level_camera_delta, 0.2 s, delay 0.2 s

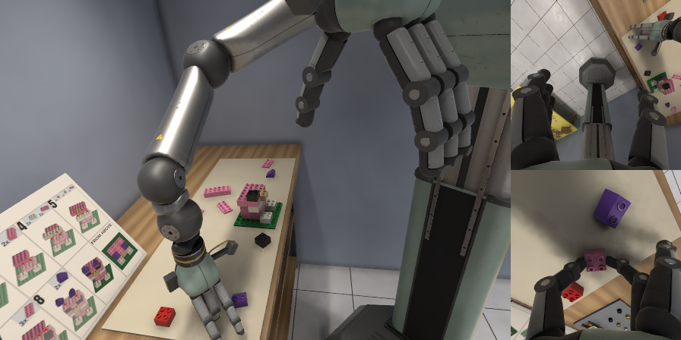R -164 525 402, 0 100 1, 63 1 -77, 27, tips 0 -23 144, 23 91 139, 0 21 146, -23 92 138. L 92 103 262, 0 100 0, -61 0 79, 126, tips 0 76 145, 23 -74 147, 0 -74 147, -23 -74 147. Base. Camera 555, -5 46 88, 99 11 0

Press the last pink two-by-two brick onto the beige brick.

R500486501500499500485t500508498i500494504m500487496r500491505 L500500500 B500500500
